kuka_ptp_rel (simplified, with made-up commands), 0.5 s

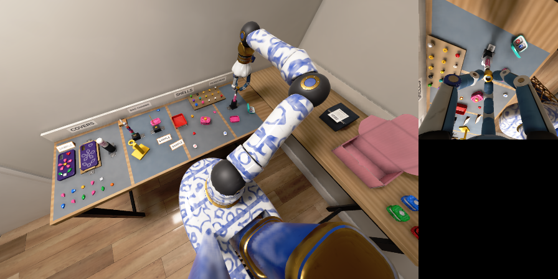R joints 89 58 85 85 -58 88 -172, 425 -350 998, 1 0 -100, -97 24 -1, 15, tips 0 -17 147, 13 10 146, -10 7 145. Torso joints 504. Base. Camera -4 114 1511, 41 -27 -87, -55 -84 0

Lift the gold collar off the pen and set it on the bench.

PTP_REL {A1 -9.05, A2 1.14, A3 -6.40, A4 -15.31, A5 0.43, A6 3.12, A7 7.78}
GRIP(0.7)
SET_thumb({thumb_x 0.0, thumb_y -2.8, thumb_z 0.5})
SET_index({index_x 4.8, index_y -0.1, index_z 2.0})
SET_middle({middle_x -4.4, middle_y 3.0, middle_z 2.4})
